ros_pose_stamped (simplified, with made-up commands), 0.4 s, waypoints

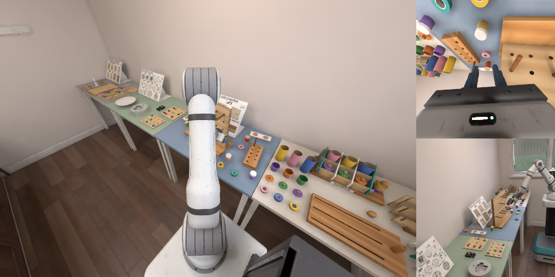R 308 -489 170, -24 -62 -75, 97 -10 -23, 32. Base. Head -51 42. Camera -24 85 790, 47 -57 -67, -78 -63 0
pose: {position: {x: 0.3081, y: -0.4888, z: 0.1697}, orientation: {x: 0.668, y: 0.656, z: -0.321, w: 0.145}}
gripper: {position: 0.0321}
base: {forward: 0.0000, left: 0.0000, turn_left: 0.000}
head: {pan: -0.888, tilt: 0.739}

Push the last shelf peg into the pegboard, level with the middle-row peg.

pose: {position: {x: 0.2029, y: -0.6067, z: 0.1788}, orientation: {x: 0.714, y: 0.673, z: -0.186, w: 0.044}}
gripper: {position: 0.0326}
